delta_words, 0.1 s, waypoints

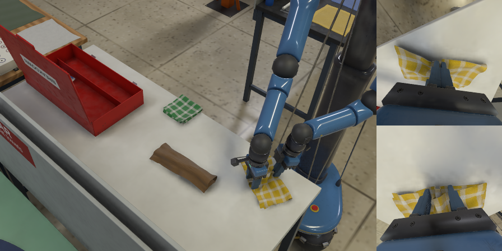R 289 1290 936, 0 100 0, -30 0 95, 43. L 387 1274 968, -25 96 -8, 29 0 -96, 5. Base. Camera 1305, 2 72 69, 100 -3 0

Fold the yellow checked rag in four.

R right 0 tipaway 0 close 3 L down 1 close 1 B500500500
